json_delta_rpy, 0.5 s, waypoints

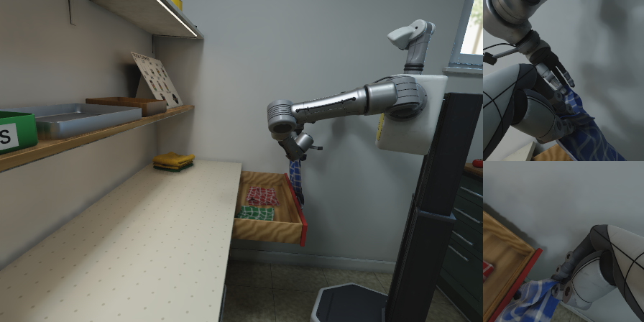R 571 -338 982, -16 11 -98, 40 -90 -17, 0, tips 16 36 134, 25 51 135, 7 53 136, -12 52 131. L 493 -182 982, 18 -54 -83, -34 75 -56, 0, tips 17 -40 135, 26 -52 135, 7 -53 137, -11 -51 131. Base. Camera 141 1264 1313, 43 -87 -26, -89 -46 7

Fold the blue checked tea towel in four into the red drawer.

{"right": {"position": {"x": 29.4, "y": 23.8, "z": -8.6}, "rotation": {"roll": 0.0, "pitch": -0.2, "yaw": 0.0}, "thumb": {"thumb_x": 1.1, "thumb_y": 12.5, "thumb_z": -3.7}, "index": {"index_x": -2.0, "index_y": -6.2, "index_z": -2.9}, "middle": {"middle_x": -1.2, "middle_y": -5.9, "middle_z": -2.3}, "ring": {"ring_x": 0.0, "ring_y": -0.1, "ring_z": 0.0}}, "left": {"position": {"x": 29.4, "y": 24.5, "z": -8.1}, "rotation": {"roll": 0.0, "pitch": 0.1, "yaw": 0.0}, "thumb": {"thumb_x": 2.8, "thumb_y": -22.8, "thumb_z": -8.9}, "index": {"index_x": -4.8, "index_y": 11.8, "index_z": -5.5}, "middle": {"middle_x": -1.3, "middle_y": 8.8, "middle_z": -4.7}, "ring": {"ring_x": 0.0, "ring_y": -0.5, "ring_z": -0.3}}, "base": {"forward": 0.1, "left": 0.0, "turn_left": 0.0}}
